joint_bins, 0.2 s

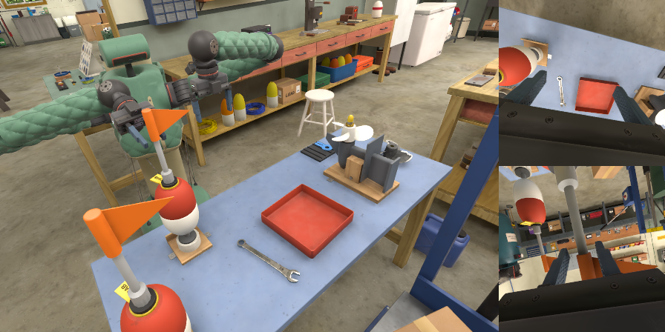R joints 105 33 -81 106 -129 64 -117, 865 24 438, 85 33 -41, -36 93 1, 44. L joints 125 46 -99 99 -64 102 -112, 732 233 412, 0 0 -100, -25 97 0, 110. Torso joints 454. Base. Camera 1565 40 776, -77 27 -57, 39 92 -9

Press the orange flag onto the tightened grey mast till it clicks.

132 133 127 138 130 131 133 101 128 128 128 128 128 128 128 255 127 128 128 128
